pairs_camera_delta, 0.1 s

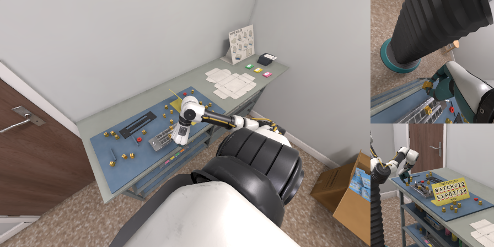R -21 98 655, -16 40 90, -23 87 -43, 4, tips 15 32 124, 16 58 125, 6 45 64, -10 42 56, -22 42 51. Base. Head -46 53. Camera 1548, 0 -60 -80

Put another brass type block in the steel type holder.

position x=+2 y=+25 z=-4 rotation rx=+0.0 ry=-7.2 rz=-5.2 grip=-4 thumb thumb_x=+1 thumb_y=+13 thumb_z=-4 index index_x=+2 index_y=-13 index_z=-5 middle middle_x=+0 middle_y=+0 middle_z=+0 ring ring_x=+0 ring_y=-1 ring_z=+0 little little_x=+0 little_y=+0 little_z=+0 | base forward=+0 left=+0 turn_left=+0.0
